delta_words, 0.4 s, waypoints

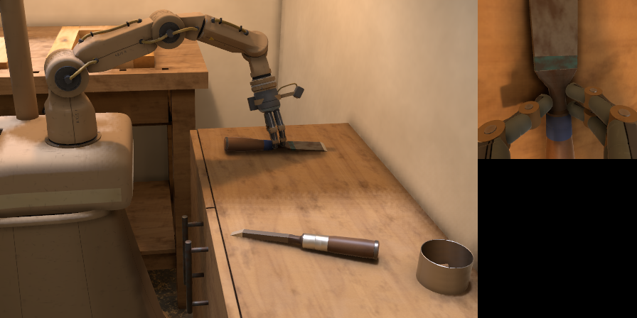R 100 551 1267, 25 92 -30, 15 -35 -93, 12, tips 0 -12 119, 10 14 122, -10 15 122. Camera 570, 1 43 90, 100 -2 0

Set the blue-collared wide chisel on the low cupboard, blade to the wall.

R down 2 tipaway 0 open 3t500498500i500503500m500502500
